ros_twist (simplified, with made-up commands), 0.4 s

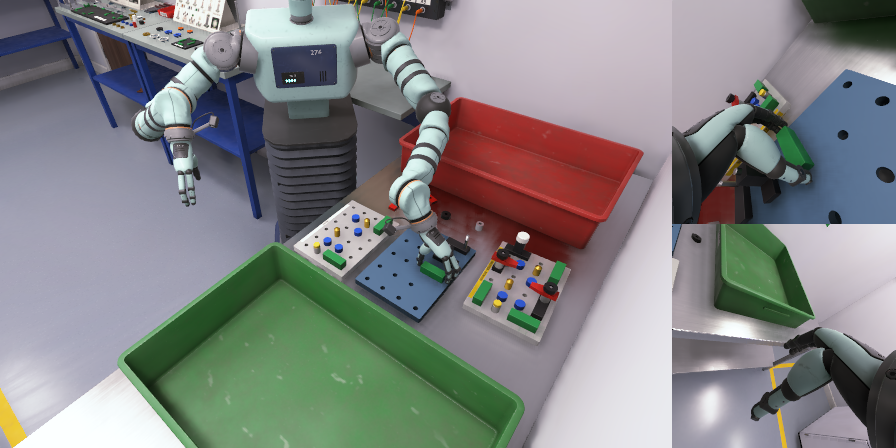R 508 -292 192, 0 0 -100, 100 0 0, 81, tips 13 -10 103, 18 89 104, 3 90 105. L 694 271 36, 0 0 -100, -71 -70 0, 67, tips 13 0 105, 20 -80 106, 5 -80 105. Base. Camera 1327 1 783, -74 4 -67, 8 100 -3

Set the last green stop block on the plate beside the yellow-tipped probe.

right_twist: {linear: {x: 0.000, y: 0.000, z: 0.000}, angular: {x: 0.00, y: 0.00, z: 0.00}}
right_gripper: {position: 0.081}
right_thumb: {thumb_x: 0.000, thumb_y: 0.000, thumb_z: 0.000}
right_index: {index_x: 0.000, index_y: 0.000, index_z: 0.000}
right_middle: {middle_x: 0.000, middle_y: 0.000, middle_z: 0.000}
left_twist: {linear: {x: 0.000, y: 0.000, z: 0.000}, angular: {x: 0.00, y: 0.00, z: 0.00}}
left_gripper: {position: 0.060}
left_thumb: {thumb_x: 0.000, thumb_y: 0.002, thumb_z: -0.001}
left_index: {index_x: 0.000, index_y: 0.011, index_z: 0.000}
left_middle: {middle_x: 0.000, middle_y: 0.015, middle_z: -0.001}
cmd_vel: {linear: {x: 0.000, y: 0.000}, angular: {z: 0.000}}
